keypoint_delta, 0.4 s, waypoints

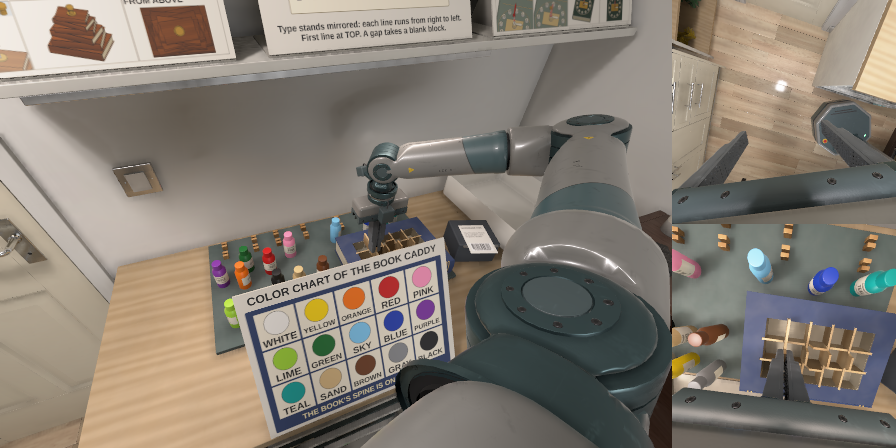R 106 596 570, 0 100 0, 94 0 34, 3. L -656 363 -199, 0 100 0, 71 0 71, 128. Base. Head -45 42. Camera 696, 0 67 74, 100 0 0

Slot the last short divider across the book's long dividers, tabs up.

R500524500505500503496500500 L500500500 B500500500
